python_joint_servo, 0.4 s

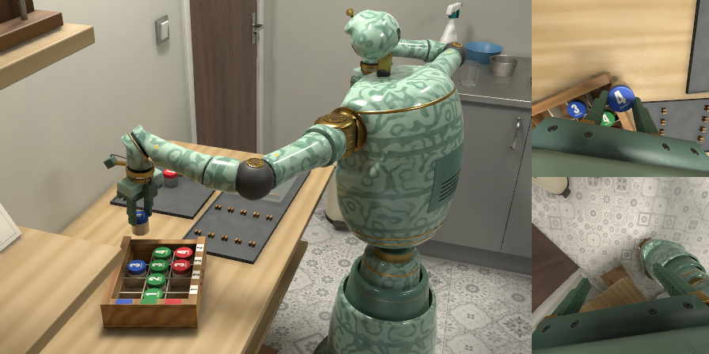R joints 123 86 -102 135 -122 119 -77, 341 -353 990, 0 0 -100, -100 8 0, 110. L joints 97 94 -80 81 125 -109 26, 389 649 979, 13 1 -99, 7 -100 0, 43. Torso joints 269. Base. Camera -695 1464 1820, 56 -68 -48, -77 -64 1
right.servo_j([2.150, 1.507, -1.776, 2.362, -2.123, 2.076, -1.336])
right.gripper.move(0.110)
left.servo_j([1.700, 1.646, -1.400, 1.421, 2.188, -1.900, 0.457])
left.gripper.move(0.043)
torso.move(0.269)
base.move(0.000, 0.000, 0.000)

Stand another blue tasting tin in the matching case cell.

right.servo_j([2.150, 1.507, -1.776, 2.362, -2.123, 2.077, -1.336])
left.servo_j([1.694, 1.718, -1.397, 1.302, 2.229, -1.918, 0.121])
left.gripper.move(0.033)
